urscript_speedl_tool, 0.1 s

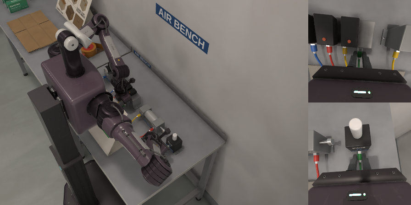R 71 1458 861, 41 86 31, 60 0 -80, 16. L -157 1460 1166, 14 98 11, 60 0 -80, 16. Base. Camera 1513, 1 78 63, 100 -1 0

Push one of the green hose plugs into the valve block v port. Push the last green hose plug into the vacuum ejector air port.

speedl(in_tool([0.031, -0.003, 0.017, 0.00, 0.00, 0.00]), a=5) # right
rq_move(255) # right
speedl(in_tool([0.032, 0.000, 0.007, 0.00, 0.00, 0.00]), a=5) # left
rq_move(255) # left
set_base([0.000, 0.000, 0.00])
